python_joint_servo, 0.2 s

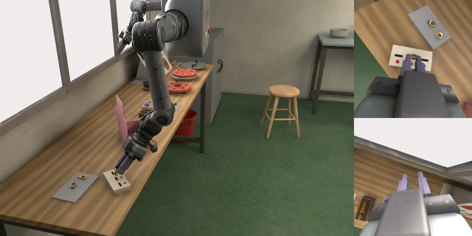R joints 90 67 -86 136 -74 -25 130, 458 -251 293, 55 10 -83, 38 -91 15, 28. L joints -3 101 -94 114 48 -34 110, 166 626 59, 53 42 -74, 63 -78 1, 15. Torso joints 497. Base. Camera -247 1640 767, 17 -89 -42, -98 -18 -1
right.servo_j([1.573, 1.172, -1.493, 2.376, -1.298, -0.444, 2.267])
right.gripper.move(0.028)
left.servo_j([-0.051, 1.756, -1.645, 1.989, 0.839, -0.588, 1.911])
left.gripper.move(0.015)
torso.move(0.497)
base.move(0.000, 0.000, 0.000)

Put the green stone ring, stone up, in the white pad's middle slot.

left.servo_j([-0.050, 1.726, -1.644, 1.963, 0.839, -0.597, 1.905])
left.gripper.move(0.000)
